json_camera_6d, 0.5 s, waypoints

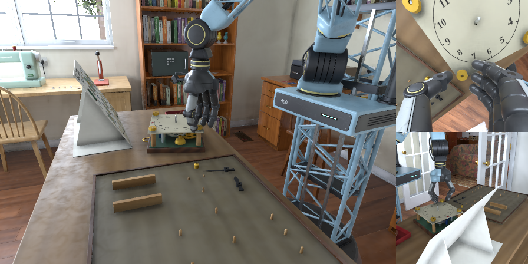R 3 -33 853, -2 93 38, 50 -32 81, 37, tips 0 -31 176, 30 28 178, 0 29 178, -30 29 178. Base. Camera 396, 2 -93 -38
{"arm": {"position": [0.003, -0.033, 0.853], "rotation": [-0.868, -0.203, 0.454, 0.497, -0.318, 0.808], "gripper": 0.037, "thumb": [0.000, -0.031, 0.176], "index": [0.030, 0.028, 0.178], "middle": [0.000, 0.029, 0.178], "ring": [-0.030, 0.029, 0.178]}, "base": [0.000, 0.000, 0.000]}

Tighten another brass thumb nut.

{"arm": {"position": [0.003, -0.034, 0.852], "rotation": [-0.868, 0.171, -0.466, -0.496, -0.335, 0.801], "gripper": 0.038, "thumb": [0.000, -0.032, 0.176], "index": [0.030, 0.029, 0.178], "middle": [0.000, 0.029, 0.178], "ring": [-0.030, 0.029, 0.178]}, "base": [0.000, 0.000, 0.000]}
